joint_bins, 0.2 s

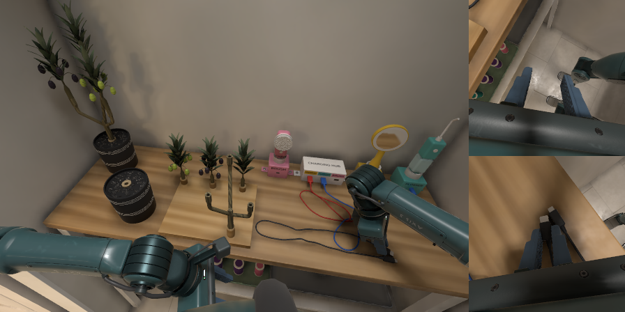R joints 47 36 -64 81 -136 110 153, 442 -319 19, -21 -46 -86, -91 42 0, 15. L joints 45 50 -89 133 -141 52 11, 271 49 55, 13 -53 -84, -97 -25 0, 42. Torso joints 495. Base. Head 8 42. Camera 112 12 579, 73 11 -67, 14 -99 0

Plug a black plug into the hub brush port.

139 136 114 145 131 126 111 0 128 128 128 127 128 127 128 98 129 128 128 128 128 128
